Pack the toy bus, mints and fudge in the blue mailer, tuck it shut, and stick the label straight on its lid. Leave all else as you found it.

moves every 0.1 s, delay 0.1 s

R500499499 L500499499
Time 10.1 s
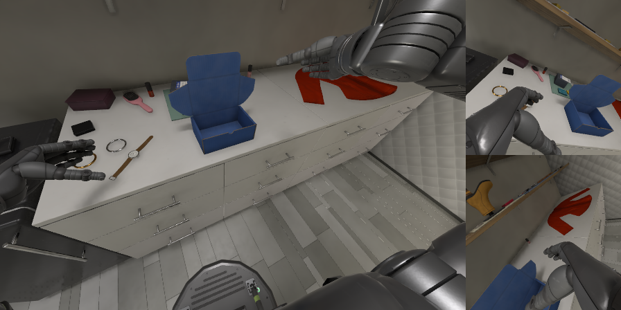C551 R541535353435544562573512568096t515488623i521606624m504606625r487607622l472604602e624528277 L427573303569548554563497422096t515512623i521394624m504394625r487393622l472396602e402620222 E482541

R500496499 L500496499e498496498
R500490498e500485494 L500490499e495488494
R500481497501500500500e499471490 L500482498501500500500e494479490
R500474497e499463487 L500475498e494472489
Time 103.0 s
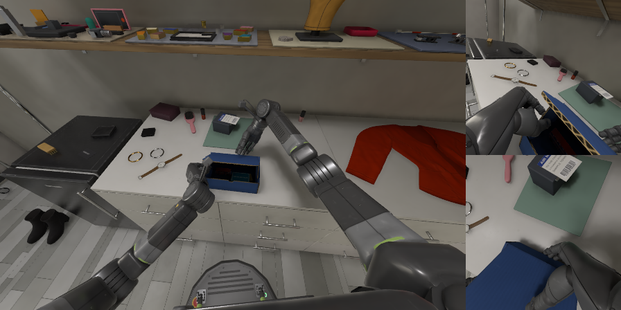C548 R508630369450560437499572569096t515488623i521606624m504607625r488607622l472604602e562592309 L475632351540560569587500450000t515461625i516445626m507456568r490459560l479460555e424630254 E495546

R500505494
hold
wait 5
R501498499
hold
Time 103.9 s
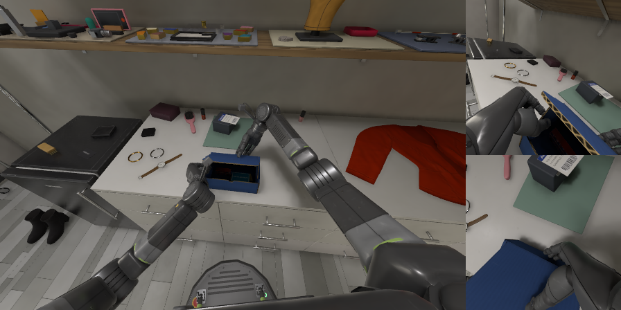C548 R508631368450560437499572569096t515488623i521606624m504607625r488607622l472604602e563593308 L475632351540560569587500450000t515461625i516445625m507456568r490459560l479460555e424630254 E495546

hold
hold
L500498500t499496498i501504499
L500496500t499499500i500501500
Lt500501500i500499500
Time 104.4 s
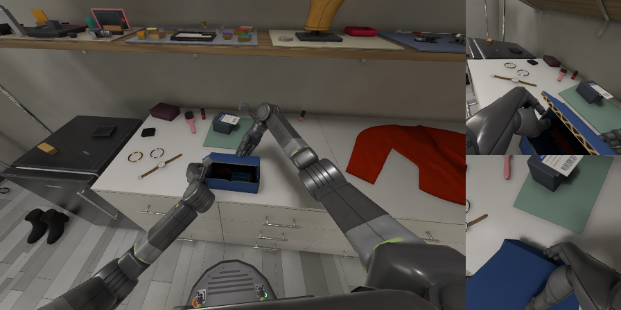C548 R509631368450560437499572569096t515488623i521606624m504607625r488607622l472604602e563593308 L475632351540560569587500450000t515461625i516445626m507456568r490459560l479460555e424630254 E495546

Lt500501500i500499500
Lt501502500i500498500
L500498497t500503500i499497500
L497495490t500507500i499493500m500500501r500500501l500500501
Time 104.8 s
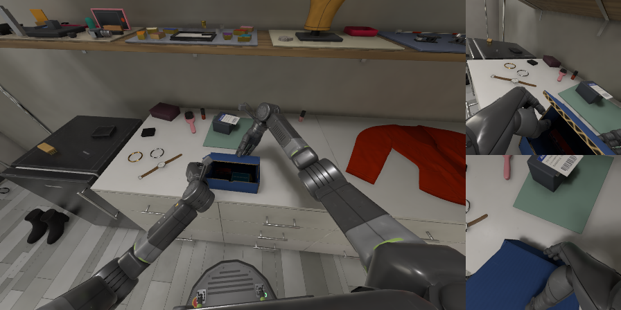C548 R509631368450560437499572569096t515488623i521606624m504607625r488607622l472604602e563593308 L475631351540560569587500450000t515463625i516443626m507456568r490459560l479460555e424630254 E495546

L494491481t500507499i499493499m500500502r500500502l500500502
L491488474i500496500l500501504
L490486472500502501500i500498500m500500502r500500502e484499486
R500500497504501500500 L488484477501506506500m500500502r500500502e475494491
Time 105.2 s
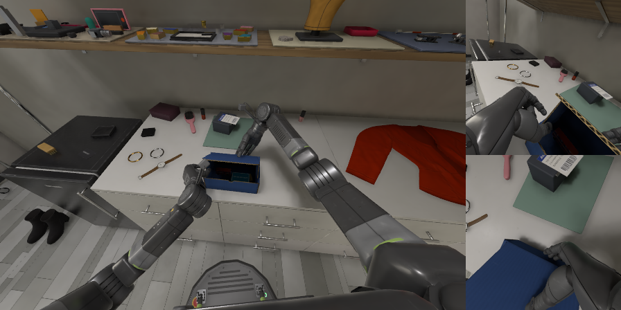C548 R509631368450560437499572569096t515488623i521606624m504607625r488607622l472604602e563593308 L472628344540560569586500450008t515470624i515437625m507456570r490459562l478461557e420630249 E495546

R499500495508502500500 L487481483503511510500t500499500m500500502r500500502l500500501e467489496
R499502494511501500500 L486481488503514513500m500500502r500500502e463484498
R499502494512500500500 L486480490503515514500m500500502
R499503494512500500500t499503500 L487479491503516514500l501500501
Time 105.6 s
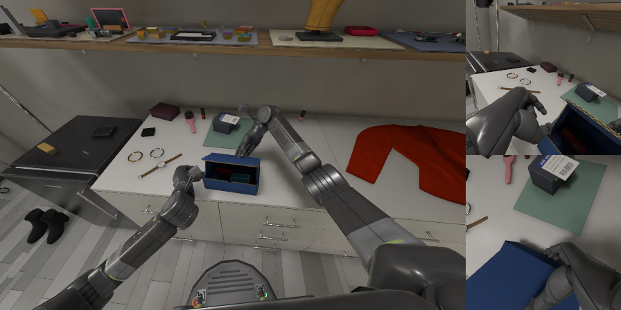C548 R508631367450566444500565576096t516485622i521606624m504607625r488607622l472604602e568599304 L467621338542564565577513438008t515470624i516436626m507456572r490459564l478461559e407625248 E495546

R500504494512500500500t499504501 L490479491504516514500m499500502r500501501
R499504494512500500500t499505501 L497479493504516513500
R500503495512500500500t498507502 L505478495504515513500r500501501
R500504495513500500500t498508502 L514478497503515514500
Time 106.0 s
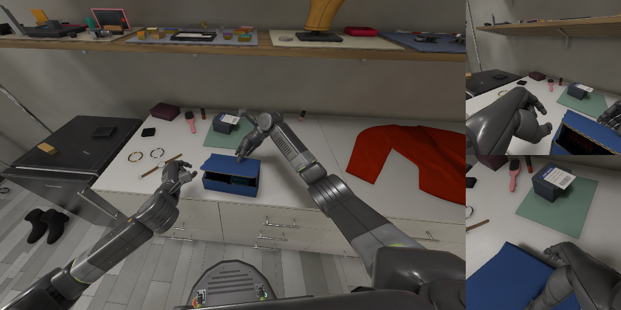C548 R508633366450573454500554584096t516485622i521606624m504607625r488607622l472604602e572603301 L464615335542568560561527426008t515469624i516436626m506456574r490459565l479461560e397618248 E495546

R500505496513500500500t498508502 L520477498503515514500e494486525
R500505496513500500500t498506501 L523477499503516514500
R500505497513500500500t497504500 L523478499503515514500
R500505497513500500500t497504500 L522478499503515513500
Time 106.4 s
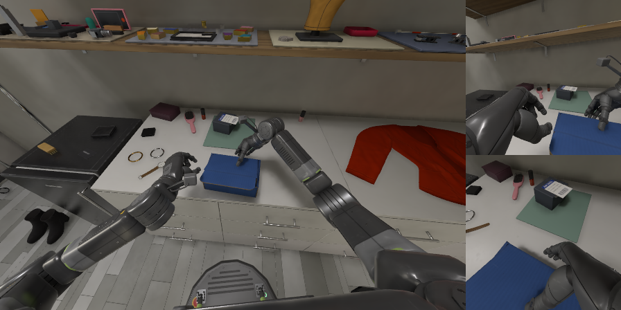C548 R508634365450580468500538593096t516489623i521606624m504607625r488607622l472604602e577609295 L472605334540574554535542416008t515469624i516436626m506456574r490460566l479461560e394611260 E495546

R500505498512500500500 L521480498503514512500
R500503499508500500500t497504501 L517483499503512510500
L513488499502508507500
Rt497504501 L506493500501504504500
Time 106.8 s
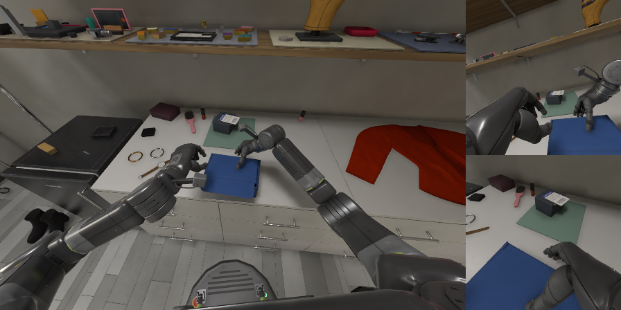C548 R508636365450584478500526597096t516490622i521606624m504607625r488607622l472604602e578611291 L478599333538578550515549414008t515469624i516436626m506456574r490460566l479461560e395608267 E495546

hold
R501502499501500500500 L500499499
Rt497504501
hold
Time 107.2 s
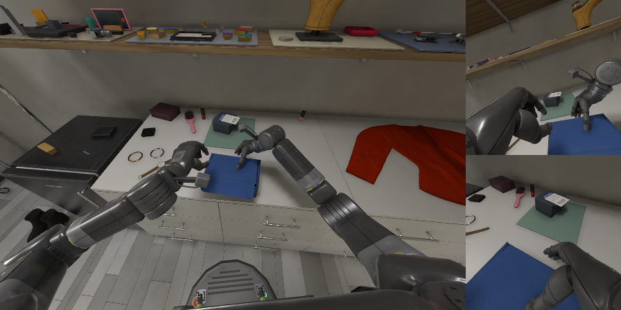C548 R508636365450584478500525597096t515490623i521606624m504607625r488607622l472604602e579612291 L480598333537579550510550414008t515469624i516436626m506456574r490460566l479461560e396607269 E495546

hold
Rt497503500
L502499500
hold
hold
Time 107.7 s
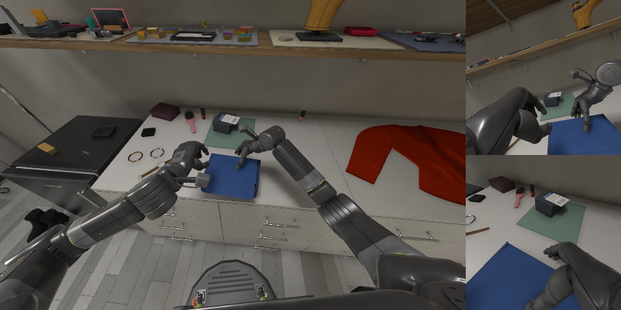C548 R508636365450584479500525597096t515490623i521606624m504607625r488607622l472604602e579612291 L480598333537579550510550414008t515469624i516436626m506456574r490460566l479461560e396607269 E495546

hold
hold
hold
Rt498503501
hold
hold
hold
hold
Rt497502500
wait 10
Rt498503500
hold
Rt498503501
hold
hold
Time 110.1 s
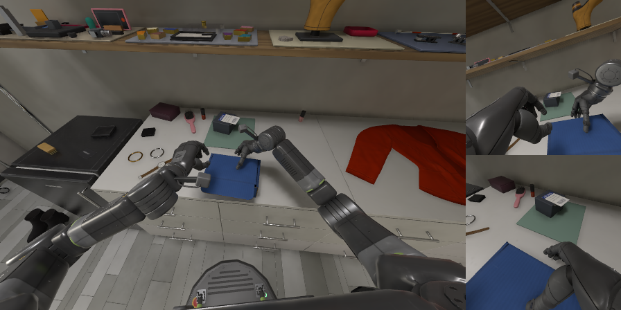C548 R508636365450584479500525597096t515491623i521606624m504607625r488607622l472604602e579612291 L480598333537579550510550414008t515469624i516436626m506456574r490460566l479461560e396607269 E495546

hold
Rt498502500
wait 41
Lt500501500i500499500
Lt499509502i500489502m500500508r500500503
Lt499524502i501476502m499488532r499499523l501503511
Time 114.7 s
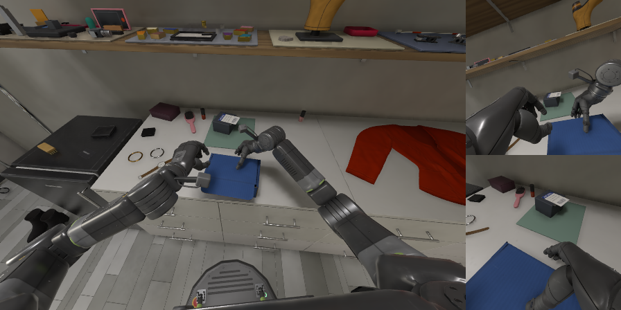C548 R508636365450584479501525597096t515491623i521606624m504607625r488607622l472604602e579612291 L480598333537579550510550414008t515470624i516436626m506456574r490460566l479461560e396607269 E495546

Lt500536500i503468500m498459548r497476550l499493535
Lt501534497i502472497m498446540r494444552l495462547
Li505480497m499453520r498440533l490436532
Lm500471504l493442509
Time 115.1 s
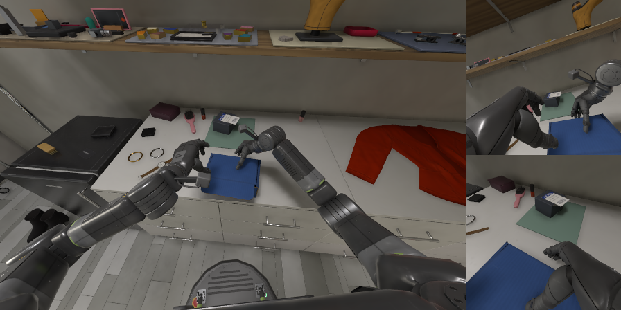C548 R508636365450584479501525597096t515491623i521606624m504607625r488607622l472604602e579612291 L480598333537579550510550414083t515506625i518402626m504414624r486426621l476444604e396607269 E495546

Lt500504499m500486500r502480498l498467494
Lr501490498l501489495
R501500499500501500500t499511503i500497501m500496500r500496500l500497502 L502501499
R501500496498502500500t499510502i500491501m500490500r500490500l500493504 L508507498499499501500l500498499
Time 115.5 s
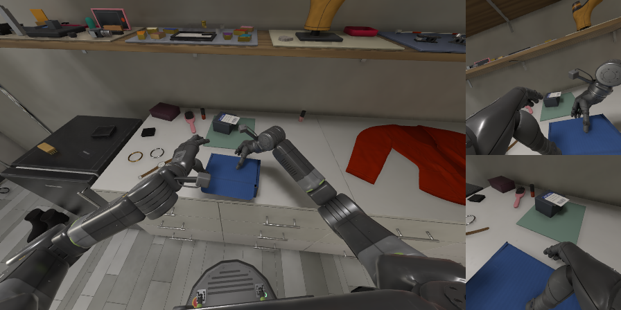C548 R508636365450584479501525597096t515491623i521606624m504607625r488607622l472604602e579612291 L480598333537579550510550414096t515512623i521395624m504394625r488395622l472397603e396607269 E495546

R502500493496503500500i500489501m500488500r500488500l500491504 L515514496497499503500e517508508
R503500492494503500500t500508501i500497501m500499500r500495500l500497502 L523521494495498506500e527512513
R503501492495503500500t500521501i500493502m500498501r500497500l500498501 L529527492494497508500e535515515
R502500495497501500500t501535497i499484501m500494500r500498500l500499501 L533531491494496508500e542517513
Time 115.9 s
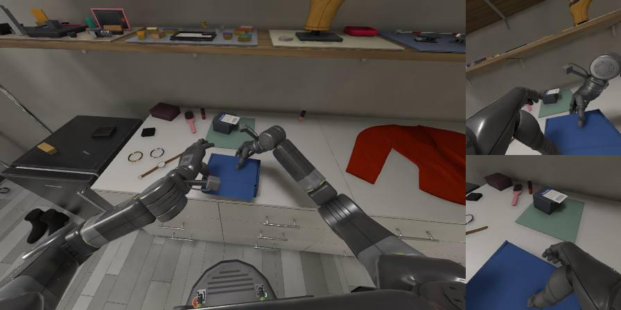C548 R509636362449582475504531595082t516501625i521598626m504598625r488596622l472597606e579612291 L486604332532583547509546412096t515512623i521395624m504394625r488393622l472395602e406612273 E495546

Rt502542494i499478501m500489500 L531532491494496508500e540516509
R500499499500500500500t499488498i500504498m500498499 L524532493496497506500e529513502
Rt497471500i500507498m500502500 L515530496497498504500
R499501498t496461499i501509497 L506525497
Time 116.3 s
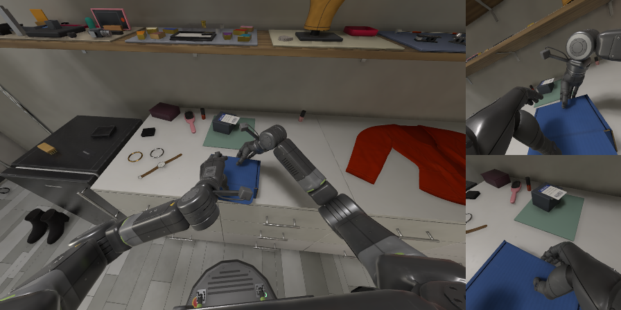C548 R509636361449582474505533594054t517521624i521588627m504591625r488594622l472595607e579612290 L497617329521588542510541409096t515512623i521395624m504394625r488393622l472395602e417617274 E495546

Rt497477497i500502499 L501519498500500501500
R500499499501500500500t498488497 L499517497504500500500
R500499499502500500500t500502500 L500517497507500501500
Rt501509502 L500517497511500501500
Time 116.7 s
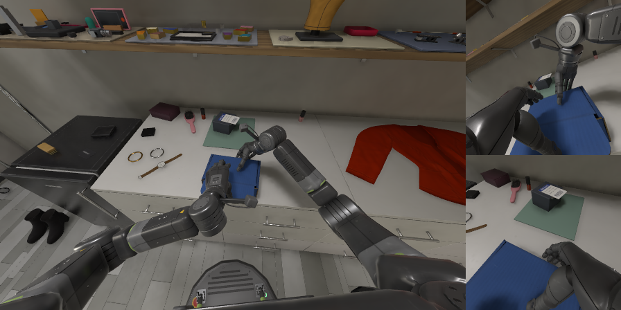C548 R509636361449582475505532595090t514489622i521594625m504594625r488594622l472595607e579612290 L498625328520588544510543410096t516513623i521395624m504394625r488393622l472395602e416620270 E495546

Rt501510502 L501515498514500502500e493505487
L501516498517500502500t499499500e494505487
Rt500503500 L502518500518500502500e497505487
L502520503518500502500e499506487
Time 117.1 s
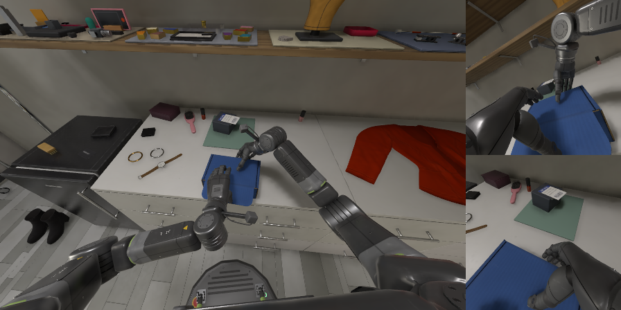C548 R509636361449582476505531595080t515499624i521594625m504594625r488594622l472595607e579612290 L498631328518578560509559420096t515514622i521395624m504394625r488393621l472395602e414622265 E495546

Rt500501500 L503520505518500502500t499498501e502506490
R499499500499500500500 L503519504518500502500t499498501e504506493
R500499501497500500500 L503517503515500502500
R500497503492500500500 L502513505511500501500
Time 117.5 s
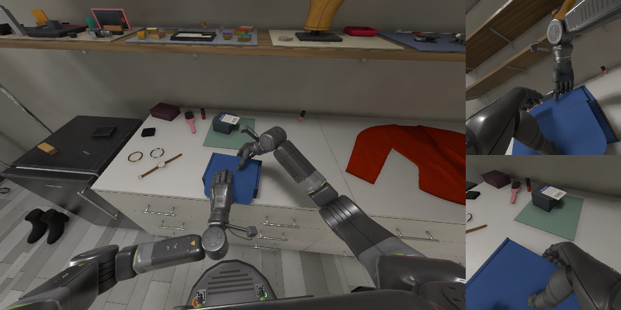C548 R509636361449582475505532595079t515500624i521594625m504594625r488594622l472595607e579612291 L499637330516563576507576435096t514511623i521395624m504394625r488393621l472395602e416624262 E495546

R501497504487500501500m500499500 L501508507
R501497506484500501500m500498500 L501500509503500500500t501499500
R501496506483500501500i500498501m500497500 L501489510501500500500
R500495505483500500500m500496500 L500482509499499499500
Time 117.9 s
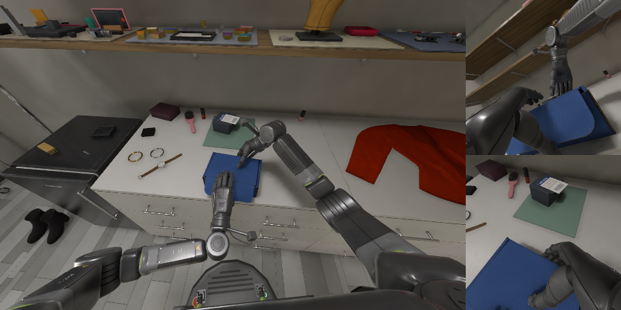C548 R509635363448576462505547588080t515500624i521595625m504596625r488595621l472595607e574607296 L500640332516558580506580441096t514516622i521395624m504394625r488393621l472395602e416624262 E495546

R500496504484500500500r500498500 L500477509497499499500t502494502
R500497503485500500500i500497500m500495500r500497500 L500475509495499499500t502493503
R500498503485500501500m500494500 L500474511493500499500t502492503e500492514
R501498504485500501500r500496501 L500474513492500498500e501491517
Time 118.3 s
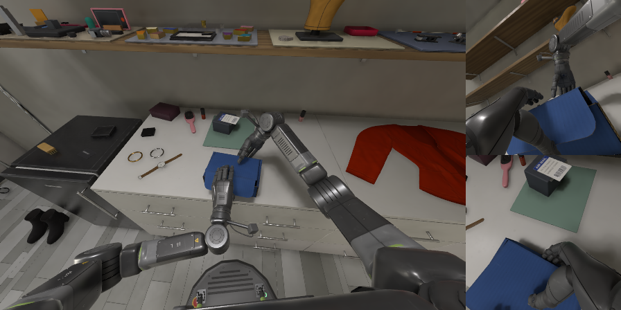C548 R510634365447566447504565576079t515500624i521593626m504596625r488596621l472595607e569601303 L500633335516562577506577436096t515514622i521395624m504394625r488393621l472395602e417623265 E495546

R500498504486499501500m500494500 L500474515491500498500t502494502e503490519
R501498504487500500500i501500500r499496501 L501476516490499499500
R500498502490500500500i500501500m500494500 L501479515491499499500t501495502
R500498500494500500500 L501487509495500499500
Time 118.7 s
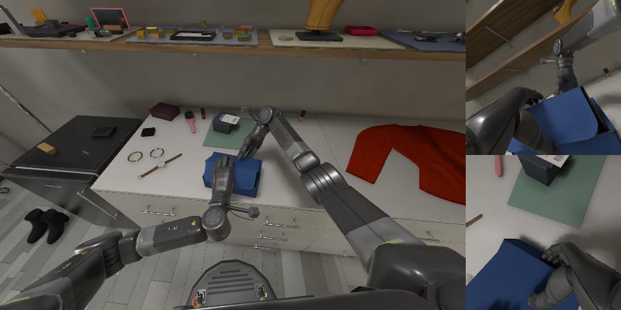C548 R510633367446555436503577563078t515500624i521592626m504594625r487594622l472595607e562593308 L501624340517572568508568427096t516512623i521395624m504394625r488393621l472395602e418619271 E495546

Ri500501500
Rr500498500
hold
Rr501498500 L500498501t500497501
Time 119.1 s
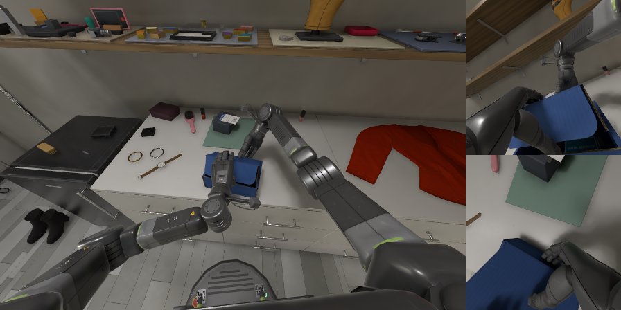C548 R510632367447553434503579561078t515500624i521593626m504593625r487593622l472595607e561592309 L501623341518573565508565425096t516510624i521395624m504394625r488393621l472395602e418619272 E495546

R500500498499500500500 L500496507496499499500t500498501
R500500499498500500500r501499500 L501494514490499499500
L501495519486500498500t500498500
L501499520485500498500
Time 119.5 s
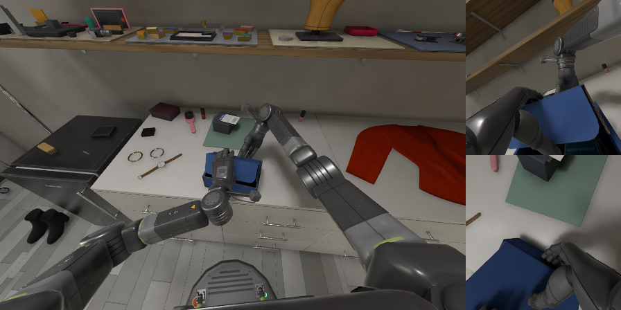C548 R510632367447552433503580560078t515500624i521593626m504593625r488593622l472595607e561592309 L501622344518578559508559420096t515513623i521395624m504394625r488393621l472395602e420618274 E495546

R498500496504500500500 L500502516488500498500e505490514
R498500493509500500500r499500500 L500503510491499498500t502493503l499502501
R498501491513500499500r500501500 L500503503t503493502
R498502490515500499500m500502500 L500501499500500499500t503492503l499502501
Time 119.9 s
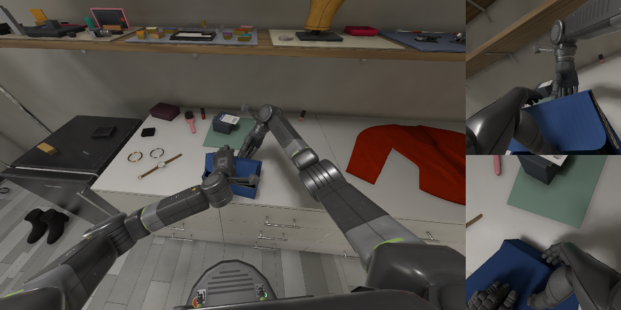C548 R510632366447558438503574567077t517500624i521593626m504589625r487593622l472595607e565596306 L502625348519586547509546412096t514515622i521395624m504394625r488393621l472396602e422615279 E495546

R497503489517500499500m500504500r500501500e523523482 L500500495503500500500
R498503490517500499500t497501500 L499500492504500500500t503493502l500499500
R499502492513500499500 L499500493t502493502
R499501495507500500500m500501500 L499499497502500500500l501500500
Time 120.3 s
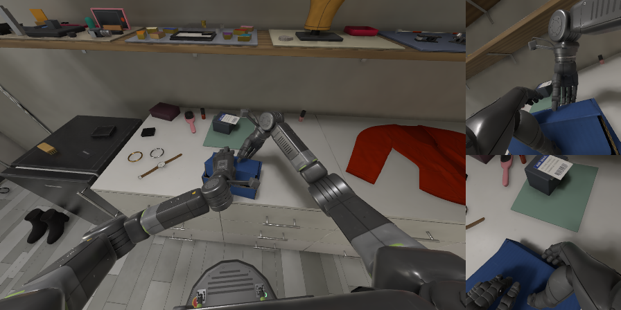C548 R509634364448570451504559580077t516501624i521593626m504593625r488593622l472595607e572603300 L502625346519585550509549413096t515511623i521395624m504394625r488393621l472395602e421616277 E495546

Rt497500500 Ll501500500
hold
Rt497499500
hold
Rt496499500
Ll499500500
Lt502493502
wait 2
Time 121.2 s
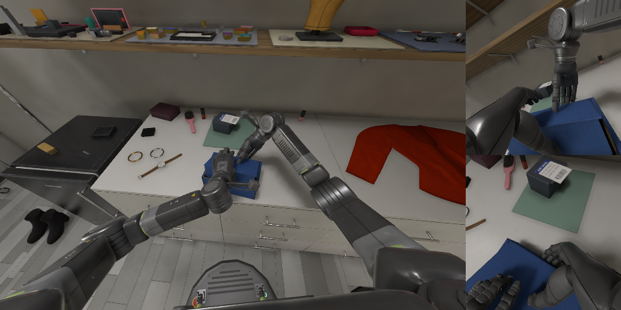C548 R509634364447570452504558581078t515500625i521593626m504593625r488593622l472595607e573604300 L502625346519584550508549414096t516511623i521395624m504394625r488393621l472397603e421616277 E495546

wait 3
Lt501493501
Lt501494501
hold
Lt501496501
Lt501497500
Rt497500500
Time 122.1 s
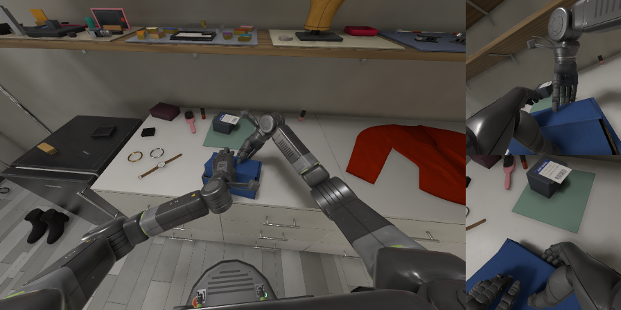C548 R509634364447570452504558581078t515500625i521593626m504593625r488593622l472595607e573604300 L501625346519584550509550414096t516511623i521395624m504394625r488393621l472397603e421616277 E495546

hold
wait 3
Lt500497501
hold
hold
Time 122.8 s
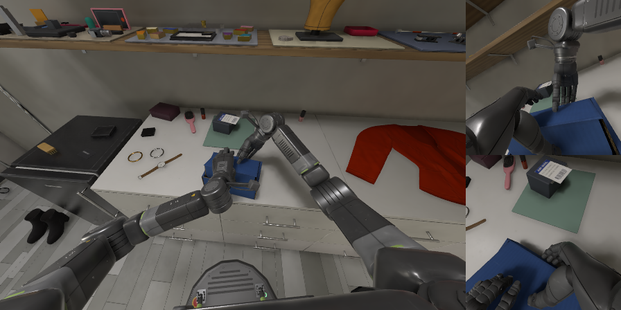C548 R509634364447570452504558581078t515500625i521593626m504593625r488593622l472595607e573604300 L501625346519584550509550414096t515512622i521395624m504394625r488393621l472397603e421616277 E495546

Rt497501499 Lt501496501
hold
Lt501495501
Lt501496501
hold
R500501498502500499500
R500501498504500499500
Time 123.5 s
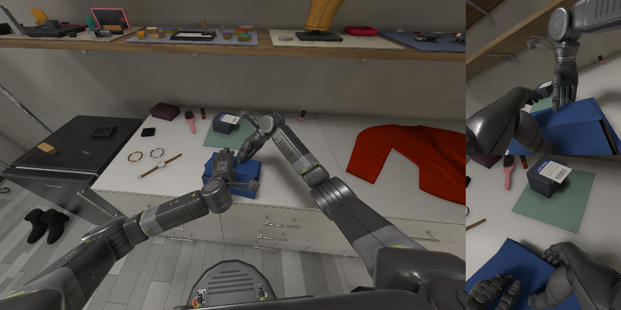C548 R509634364447571453504558581078t515500624i521593626m504593625r488593622l472595607e573604300 L501625346519584550509549414096t515511622i521395624m504394625r488393621l472397603e421616277 E495546

R500501497506500500500 L499497498
R500502496507500500500 L498495492
R500502496508500500500t497501501 L496492486
R500503496509500499500 L492487482
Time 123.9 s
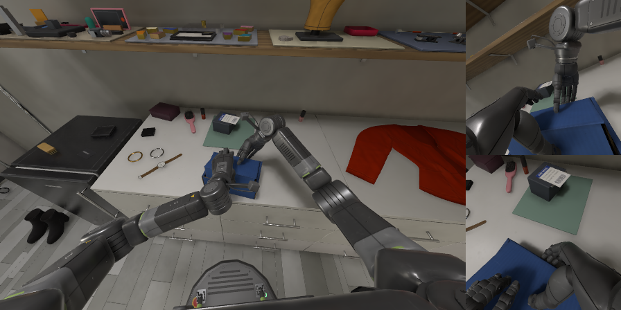C548 R509634363448574458504551586078t515500624i521593626m504593625r488593622l472595607e575606297 L501624344519584550509550414096t516509623i521395624m504394625r488393621l472397603e420617276 E495546

R500502497510500499500 L487480482t500502500
R500502497511500499500 L480471489t500504500e484490503
R499502496512500499500 L476465496e482485507
R499503496513500500500 L478469501t500502500e484485508
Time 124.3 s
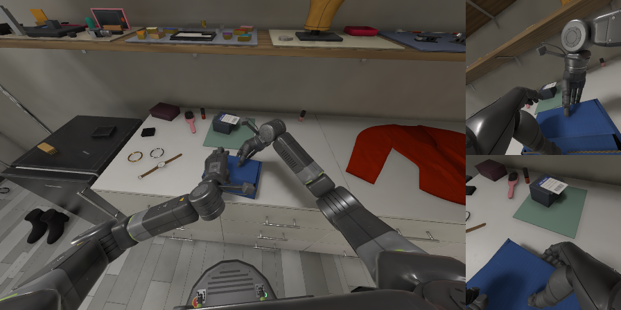C548 R509635363448579467505541591078t515500625i521593626m504593625r488593622l472595607e577608295 L495616340519584551509550414096t516512623i521395624m504394625r488393621l472397603e416616276 E495546

R500504497513500500500 L485477500e489490505
R500504497511500499500 L493488500
R500502498510500499500t498501499 L497495499
R500502498508500500500
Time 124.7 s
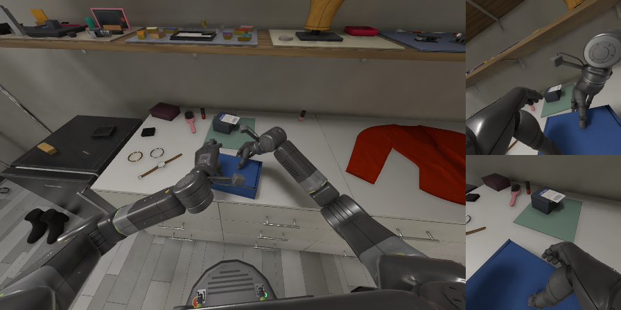C548 R509636363449584480505527596078t514500625i521593626m504593625r488593622l472595607e580612290 L490609340519584550509550414096t516512623i521395624m504394625r488393621l472397603e411611278 E495546

R501502499507500500500 L500499499
hold
Rt498502500
R500500500497500500500
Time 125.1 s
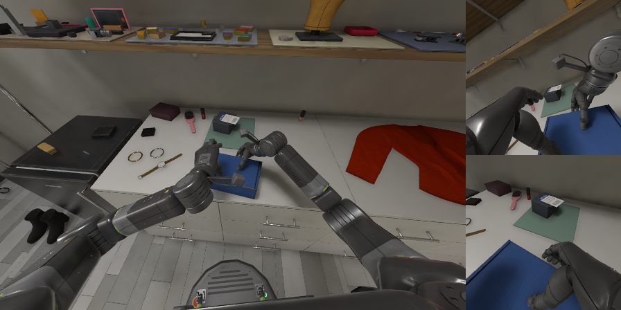C548 R509637363449585485505520598079t515499624i521593626m504593625r488593622l472595607e582613288 L490609340519584551509550414096t516512623i521395624m504394625r488393621l472397603e411611278 E495546

R500500502494500500500t498503501
R501498503493500500500t498503501
R501497503493500500500
R501496502492500500500t501500500
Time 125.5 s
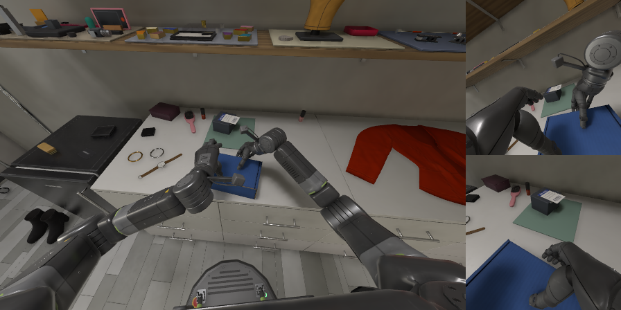C548 R509637363449583479505527596077t513501625i521593626m504593625r488593622l472595607e580612289 L490609340519584550509550414096t516512623i521395624m504394625r488393621l472397603e411611278 E495546

R500495502492500500500t502499500
R500490502492500501500
R500482502494500501500t501499500
R500470501496500500500
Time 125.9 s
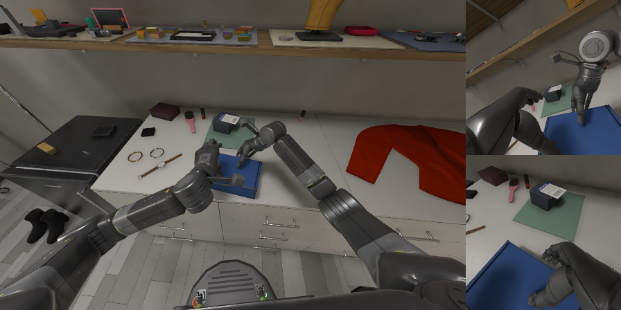C548 R509634364448580470505538592077t515501625i521593626m504593625r488593622l472595607e578609293 L490609340519584550509550414096t516512623i521395624m504394625r488393621l472397603e411611278 E495546

R500461499
R500463499
R500473499
R500486499
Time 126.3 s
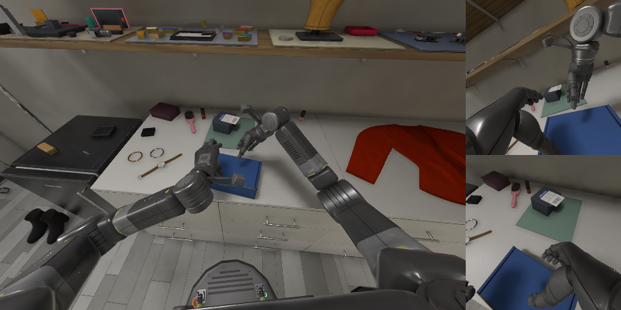C548 R509620364448579468505540591077t515501625i521593626m504593625r488593622l472595607e577603299 L490609340519584551509550414096t516512623i521395624m504394625r488393621l472397603e411611278 E495546

hold
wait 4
L499499499
hold
hold
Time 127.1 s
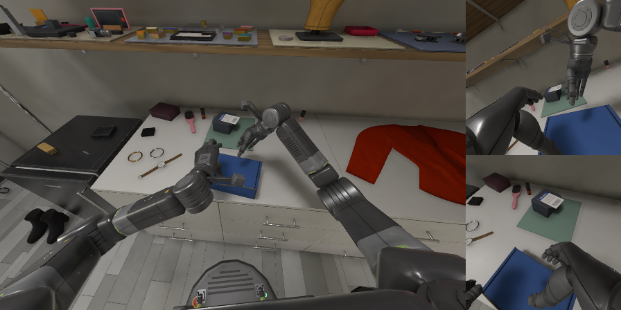C548 R509619364448579468505540591077t515501625i521593626m504593625r488593622l472595607e577603299 L490609340519584550509550414096t516512623i521395624m504394625r488393621l472397603e411611278 E495546

hold
B501502502
B508509512
L499499499 B518521527
B528533541
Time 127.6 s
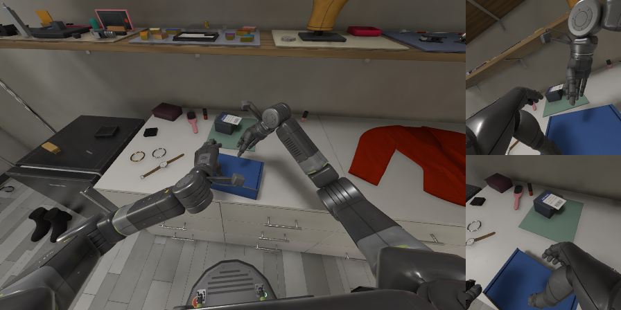C548 R509619365448579468505540592077t515501625i521593626m504593625r488593622l472595607e577603299 L489608340519584551509550414096t516512623i521395624m504394625r488393621l472397603e411611279 E495546

B533540549
B533540549
B527533541
B518521527
